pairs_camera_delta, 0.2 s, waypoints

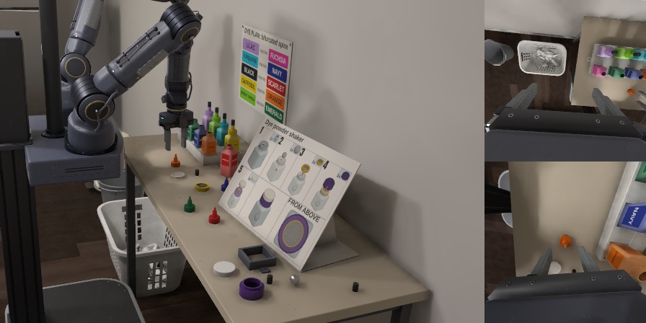R -230 -56 1975, -6 93 36, 79 -17 59, 52. L -258 -434 2296, -6 93 36, 39 35 -85, 110. Base. Camera 1582, 6 -93 -36

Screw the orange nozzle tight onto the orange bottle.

R: position x=+1 y=+5 z=+2 rotation rx=-0.1 ry=+0.2 rz=+0.0 | L: position x=+0 y=+0 z=+0 | base forward=+0 left=+0 turn_left=+0.0
